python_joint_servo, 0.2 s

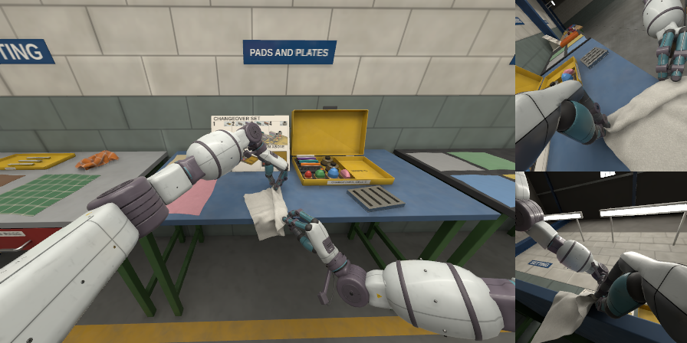R joints 100 58 -107 112 -96 -62 157, 707 -109 855, 76 63 -15, 10 10 99, 0, tips 18 50 153, 30 65 156, 5 65 154. L joints 112 12 -67 54 97 -76 -54, 903 -78 877, 1 0 -100, 1 100 0, 0, tips 18 -53 153, 33 -59 154, 7 -63 155. Torso joints 324. Base. Camera 257 0 1301, 88 0 -48, 0 -100 0
right.servo_j([1.739, 1.016, -1.876, 1.949, -1.683, -1.076, 2.732])
right.gripper.move(0.000)
right.move_thumb(0.018, 0.050, 0.153)
right.move_index(0.030, 0.065, 0.156)
right.move_middle(0.005, 0.065, 0.154)
left.servo_j([1.950, 0.214, -1.164, 0.950, 1.697, -1.329, -0.939])
left.gripper.move(0.000)
left.move_thumb(0.018, -0.053, 0.153)
left.move_index(0.033, -0.059, 0.154)
left.move_middle(0.007, -0.063, 0.155)
torso.move(0.324)
base.move(0.000, 0.000, 0.000)

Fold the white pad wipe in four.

right.servo_j([1.741, 1.019, -1.875, 1.955, -1.675, -1.068, 2.731])
right.move_thumb(0.022, 0.062, 0.149)
right.move_index(0.029, 0.052, 0.151)
right.move_middle(0.006, 0.062, 0.153)
left.servo_j([1.950, 0.214, -1.164, 0.951, 1.698, -1.329, -0.940])
left.move_thumb(0.025, -0.079, 0.142)
left.move_index(0.028, -0.043, 0.147)
left.move_middle(0.007, -0.052, 0.150)
